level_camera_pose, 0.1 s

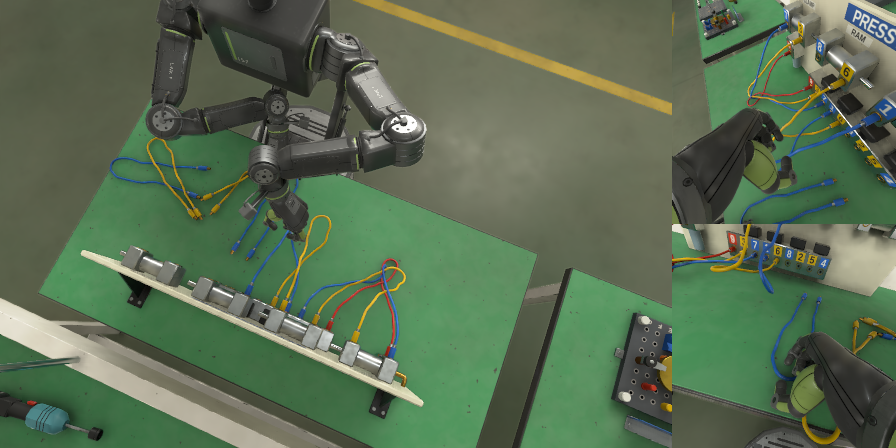R -129 1249 466, 38 90 -20, -47 0 -88, 14, tips 17 26 107, 18 68 108, 6 44 74, -10 41 66, -21 39 59. L -135 1041 231, -37 91 -21, -86 -25 44, 15, tips 17 -26 106, 17 -68 107, 6 -44 74, -10 -40 66, -22 -39 60. Base. Camera 2110, 0 97 24, 100 0 0
R468812367538590480453500412014t500500500i500500500m500500500r500500500l500500500 L466760308463591479414475544015t500500500i500500500m500500500r500500500l500500500 B500500500

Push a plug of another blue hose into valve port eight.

R466806366538590479447503415015m500500501 L457770314465590475415481550015i500500501m500500499
